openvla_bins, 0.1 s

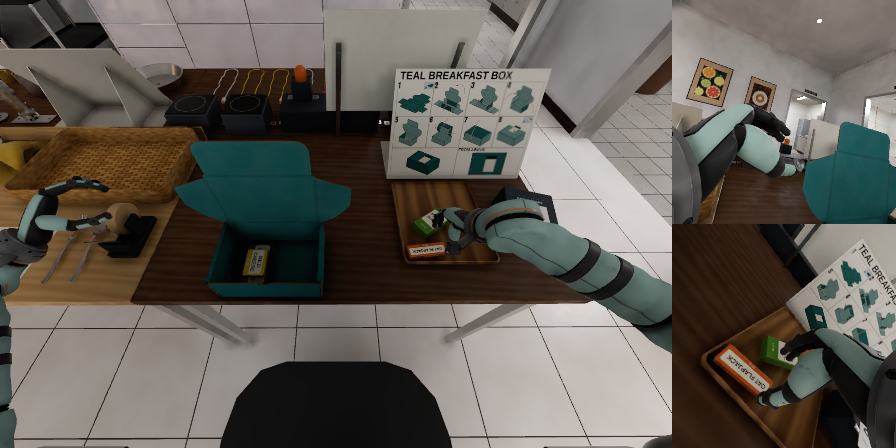R 253 29 584, 0 58 82, -12 -81 57, 60, tips 13 3 105, 18 75 105, 3 75 106. L -413 -38 433, 91 -18 36, 20 98 -1, 37, tips 13 -14 104, 18 -64 105, 4 -64 105. Base. Head 0 47. Camera 1351, 0 -57 -82

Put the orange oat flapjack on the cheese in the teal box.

128 128 128 128 128 128 188 128 128 128 128 128 128 128 128 128 128 128 128 128 128 128 118 128 128 128 128 128 128 128 128 128 128 128 128 128 128
